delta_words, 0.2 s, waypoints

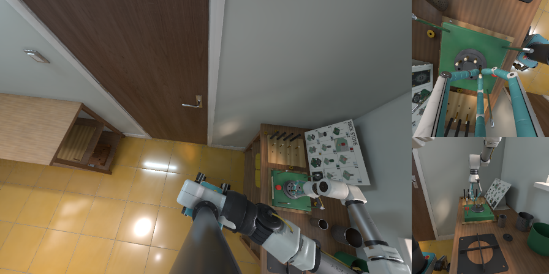R 548 982 31, 0 100 0, -92 0 39, 4, tips 0 -9 199, 8 4 199, -6 4 200. Base. Camera 1137, -1 93 37, 100 1 0

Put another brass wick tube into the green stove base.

R down 8 tipaway 0 close 4t500507498i490494496m510494496 B500500500
